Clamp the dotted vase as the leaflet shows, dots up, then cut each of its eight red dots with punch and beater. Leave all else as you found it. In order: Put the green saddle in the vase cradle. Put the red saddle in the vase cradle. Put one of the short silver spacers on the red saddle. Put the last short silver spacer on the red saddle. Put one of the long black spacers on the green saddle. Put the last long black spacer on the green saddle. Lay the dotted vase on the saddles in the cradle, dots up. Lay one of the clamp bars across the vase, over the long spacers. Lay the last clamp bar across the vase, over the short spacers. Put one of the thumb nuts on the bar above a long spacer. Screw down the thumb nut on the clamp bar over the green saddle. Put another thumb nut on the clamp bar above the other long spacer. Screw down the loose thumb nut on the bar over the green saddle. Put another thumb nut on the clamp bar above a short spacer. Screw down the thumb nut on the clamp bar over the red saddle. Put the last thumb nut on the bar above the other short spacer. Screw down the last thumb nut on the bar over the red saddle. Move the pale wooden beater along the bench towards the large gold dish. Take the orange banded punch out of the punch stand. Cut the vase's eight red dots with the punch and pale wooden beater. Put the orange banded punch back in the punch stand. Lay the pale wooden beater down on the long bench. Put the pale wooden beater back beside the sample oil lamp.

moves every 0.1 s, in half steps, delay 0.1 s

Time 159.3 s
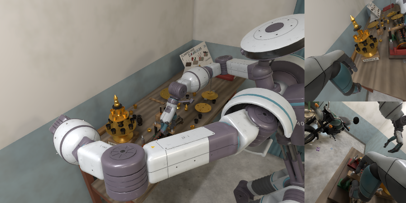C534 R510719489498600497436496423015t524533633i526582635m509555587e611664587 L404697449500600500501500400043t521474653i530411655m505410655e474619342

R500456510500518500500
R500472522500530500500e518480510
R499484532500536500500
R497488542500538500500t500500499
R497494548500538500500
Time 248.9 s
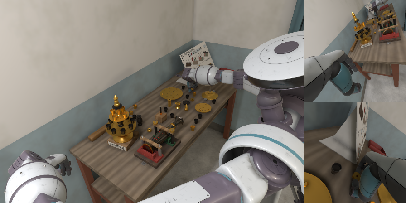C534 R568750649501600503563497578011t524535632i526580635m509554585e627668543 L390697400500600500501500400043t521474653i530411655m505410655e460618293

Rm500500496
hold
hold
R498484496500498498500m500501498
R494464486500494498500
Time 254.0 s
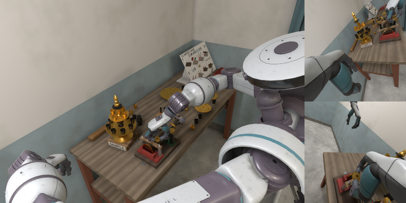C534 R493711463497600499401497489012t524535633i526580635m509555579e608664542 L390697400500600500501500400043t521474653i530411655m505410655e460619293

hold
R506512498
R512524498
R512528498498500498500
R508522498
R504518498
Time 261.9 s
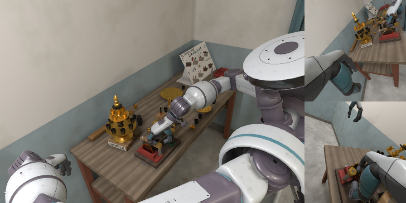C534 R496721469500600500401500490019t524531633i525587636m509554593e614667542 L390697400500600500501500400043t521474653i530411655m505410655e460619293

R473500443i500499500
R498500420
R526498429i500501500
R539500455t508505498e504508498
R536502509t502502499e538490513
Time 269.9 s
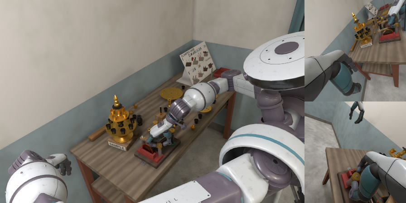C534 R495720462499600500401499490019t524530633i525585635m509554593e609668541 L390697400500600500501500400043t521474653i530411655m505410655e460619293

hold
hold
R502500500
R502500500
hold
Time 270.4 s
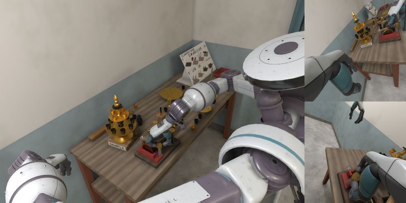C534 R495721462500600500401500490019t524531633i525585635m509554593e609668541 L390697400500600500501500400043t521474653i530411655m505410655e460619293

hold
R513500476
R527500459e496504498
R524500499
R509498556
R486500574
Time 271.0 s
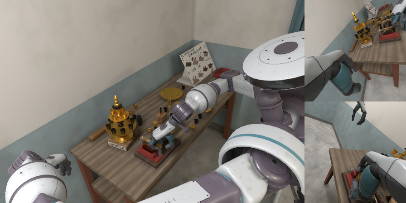C534 R499721458499600500401499490019t524531633i525586635m509554593e610668541 L390697400500600500501500400043t521474653i530411655m505410655e460619293

R464502577i499495499
R460504521i500493498
R463500465i500499500e448506487
R486498426
R512498418
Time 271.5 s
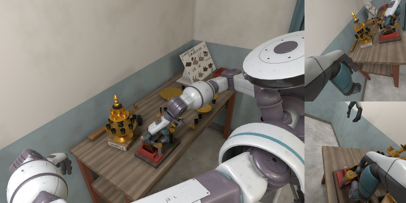C534 R492721466500600500401500490019t524531633i525585635m509554593e609667541 L390697402500600500501500400043t521474653i530411655m505410655e460618293

R535500439
R542500483t505504498
R533500539t501501500
R514500574e556474521
R486500576e534472515
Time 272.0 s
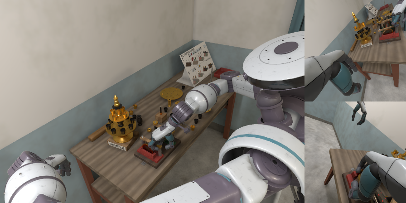C534 R499721458499600501401499490018t525531633i525585635m509554593e610669541 L389697400500600500501500400043t521474653i530411655m505410655e460618293

R468502571t499500500
R480502508i500494498
R495500456i500499499
R503498452
R502498478
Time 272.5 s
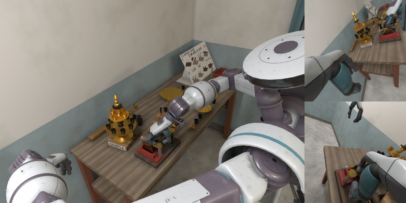C534 R495721465500600500401500490018t524531634i525585635m509554593e611667542 L390697401500600500501500400043t521474653i530411655m505410655e460618293

hold
hold
hold
hold
R500474498t500497500i500503501
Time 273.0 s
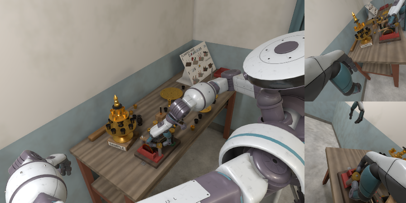C534 R495721462500600500401500490018t524531634i525586635m509554593e610667541 L390697401500600500501500400043t521474653i530411655m505410655e460618293

R504450504
R521444536502512498500t500497500i500503500e522460516
R541458567504524496500e550460521
R552468589506530494500e568466520
R554480595506532494500e572472516
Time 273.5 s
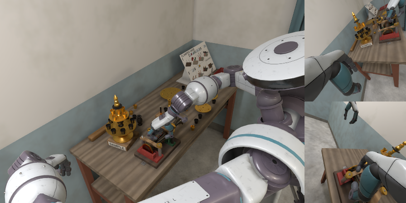C534 R500711469501600502400501498023t524528633i525589635m509554593e615661544 L389697400500600500501500400043t521474653i530411655m505410655e460618293

R550488599506534494500e572476512
R550496599506536494500e570480508
R548500599506536496500e568484505
R548506601506536496500e566484503
R548510603506536496500
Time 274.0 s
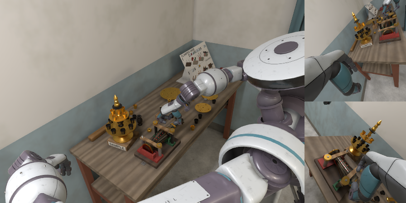C534 R513708495506600505405504530023t524528633i525589635m509554593e634655547 L390697400500600500501500400043t521474653i530411655m505410655e460619293

R546512603508538496500
R544518601508538496500
R542522601508536496500e544492497
R542524601506536498500e542492495
R542524599506536498500e538496495
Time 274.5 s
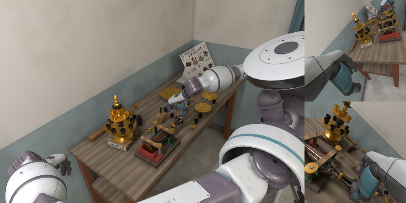C534 R526712522511599507420505560023t524528633i525589635m509554593e649653546 L390697400500600500501500400043t521474653i530411655m505410655e460619293

R544526601506536498500e534502493
R542528601506536498500e528500495
R542528601508536500500e526498495
R542530599506536500500e518502496
R542530599506536498500e516504496
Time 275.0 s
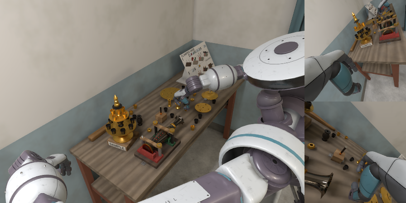C534 R537719549515599507444502583023t524528633i525589635m509554593e658652545 L390697400500600500501500400043t521474653i530411655m505410655e460619293

R542532599506536498500e510502498
R542530599506534500500
R544530599504534500500
R544528599504536500500
R544528599504536500500
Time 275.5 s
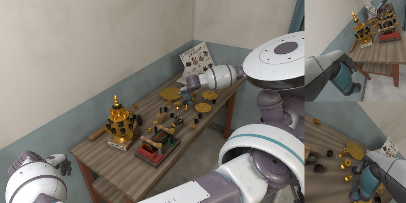C534 R549727576518598505474500597023t524528633i525589635m509554593e661653544 L390697400500600500501500400043t521474653i530411655m505410655e460619293

R546526599504534502500e496504500
R546524597504534502500e494502500
R546520591504532500500e488502502
R542520579504528500500
R529522553502520500500
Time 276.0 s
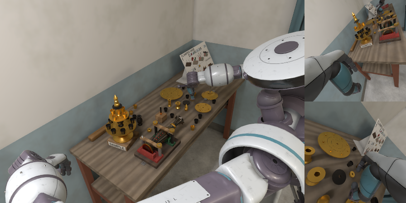C534 R561733601518598501506498600023t524528633i525589635m509554593e660654544 L390697400500600500501500400043t521474653i530411655m505410655e460618293

R515522530502510502500
R504516510502504500500
hold
hold
hold
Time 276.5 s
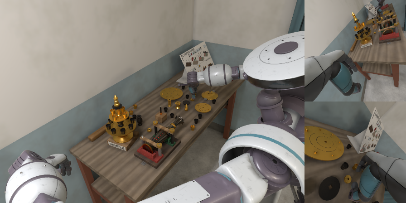C534 R566737609518598500516497599023t524528633i525589635m509554593e658656544 L390697400500600500501500400043t521474653i530411655m505410655e460619293

hold
hold
R494516502
R490532504
R492544504500498500500
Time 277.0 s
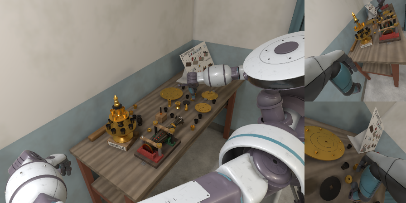C534 R565740609518598500516497599023t524528633i525589635m509554593e657657544 L390697400500600500501500400043t521474653i530411655m505410655e460618293

R496544504
R498538500
R500526498500500502500
R500512500
hold
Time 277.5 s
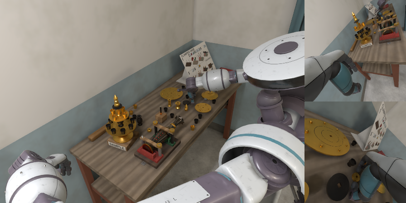C534 R564749610517598500516497599023t524528633i525589635m509554593e655661543 L390697400500600500501500400043t521474653i530411655m505410655e460619293

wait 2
Rt500504500i500497500
R500502500t500505500i500495500
hold
R500504500i500495500
Ri500496501
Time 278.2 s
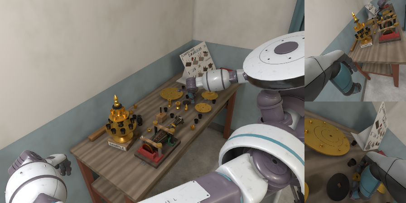C534 R564749610517599500516497599017t524532633i525585635m509554593e655661543 L390697400500600500501500400043t521474653i530411655m505410655e460619293

Rt500501500i500496501
Rt500502500i500496500
Rt500499500i500495500
Rt500501499i500498499m500500499
R500502498t501503499i501497499m500500496
Rt501506498i501496498
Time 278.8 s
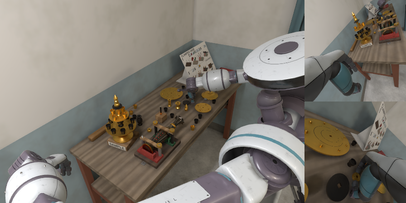C534 R564749610517599501516497599014t524532633i526580635m509554593e655661543 L390697400500600500501500400043t521474653i530411655m505410655e460619293

R500502500m500500496
Rt501506498i501494498m500500496
R500502500m500500496
Rt500505499m500500496
Rt499503499i500496499m500500496
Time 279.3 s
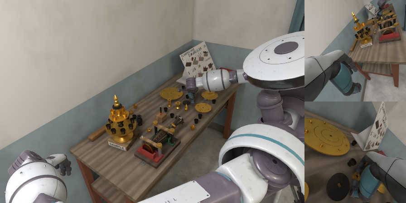C534 R564749610517599501516497599012t525535633i526580634m509555586e655662543 L390697400500600500501500400043t521474653i530411655m505410655e460619293

Rt500504499m500500496
R500490500t500505499i501494499m500500496
R500470498t500505498m500500496
R494448490500502500500t500504498i501495498m500501497
R483432476t500502499i500497499
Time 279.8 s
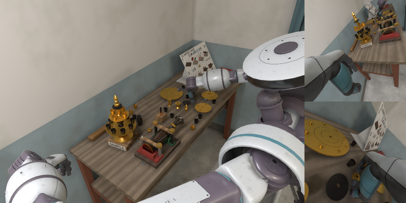C534 R564748610517598500516497599012t524535633i526580635m509555581e655661543 L390697400500600500501500400043t521474653i530411655m505410655e460619293

R469424459498502500500t500503499i500496498
R457426443e488480506
R448436431498500502500t500504499i501494498e480486506
R442442427t500505498i501494497e472490507
R440450423496500502500e462494507
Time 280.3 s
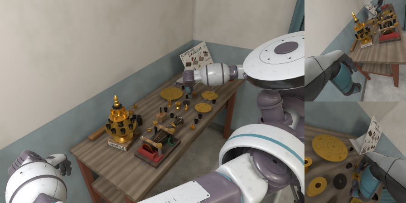C534 R555728598516599500517497599013t524535633i526580635m509556579e654656545 L390697400500600500501500400043t521474653i530411655m505410655e460618293

R436452421e456496507
R436458421496498500500i501494498e450498507
R432462421496498500500
R430464422496498502500
R428466422
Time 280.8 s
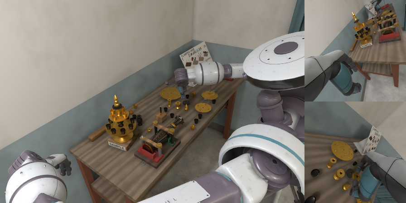C534 R539716577514599498516500599012t524535633i526580635m509556579e643656546 L390697400500600500501500400043t521474653i530411655m505410655e460619293

R430472422498498502500e430504500
R428476422496498502500e426502498
R426478422e422500496
R424484422e418480498
R422486422498500502500e412452498
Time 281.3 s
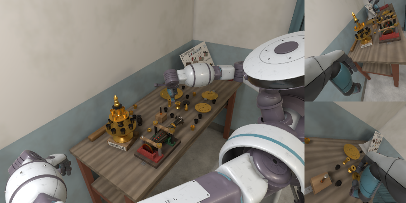C534 R520709556512599496514502599012t524535633i526580635m509556579e625657546 L390697400500600500501500400043t521474653i530411655m505410655e460618293

R422490422e412434496
R424494422498502500500e404434488
R424498422498504500500e402432482
R426502420498506500500e397430474
R428504418498508500500e393430464
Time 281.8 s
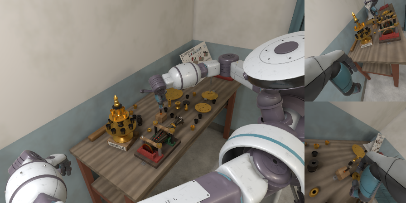C534 R500707536512599496516503599012t524535633i526580635m509556579e600642544 L390697400500600500501500400043t521474653i530411655m505410655e460619293

R434506413500510498500e391430454
R440506409502512496500e391428444
R446504405502512496500e393428436
R450500401502514496500e398426428
R456500399502514496500e402432420
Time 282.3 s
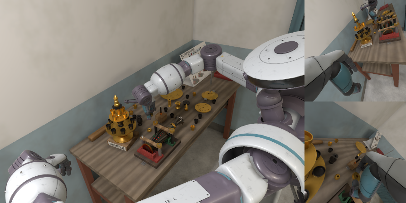C534 R483709512514599496525501597012t524535633i526580635m509556579e571623531 L390697400500600500501500400043t521474653i530411655m505410655e460618293

R462494397502514496500e412462424
R468494401502514496500e427490434
R472498409502512496500
R478500430502508498500
R489512456500506498500
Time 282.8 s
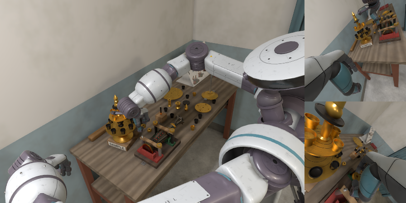C534 R475708489516599497536497593012t524535633i526580635m509556579e549615512 L390697400500600500501500400043t521474653i530411655m505410655e460618293

R496514480
hold
R500502500
hold
R500500500
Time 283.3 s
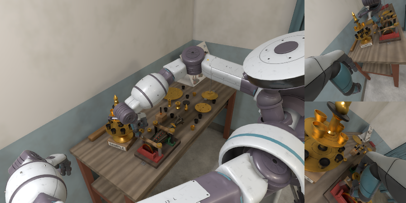C534 R472710480517598496540496592012t524535633i526580635m509556579e545618509 L390697400500600500501500400043t521474653i530411655m505410655e460618293

R500506500
R500518502500500498500t500503499i501495498
R500526502t500501500i501497499m500500501
R500524502500500498500m500500502
R500518500m500500503
